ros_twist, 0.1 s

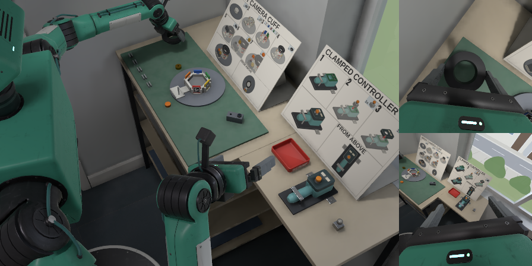R 498 -173 1315, 70 54 -48, 72 -56 42, 110. L 524 818 930, 36 28 -89, 62 -79 0, 99. Base. Camera 310 -668 2023, 13 64 -76, 97 -25 -4

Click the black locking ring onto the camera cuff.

right_twist: {linear: {x: -0.004, y: -0.003, z: 0.001}, angular: {x: 0.00, y: 0.00, z: 0.00}}
right_gripper: {position: 0.110}
left_twist: {linear: {x: 0.023, y: -0.194, z: 0.097}, angular: {x: 0.01, y: 0.00, z: -0.71}}
left_gripper: {position: 0.085}
cmd_vel: {linear: {x: 0.000, y: 0.000}, angular: {z: 0.00}}
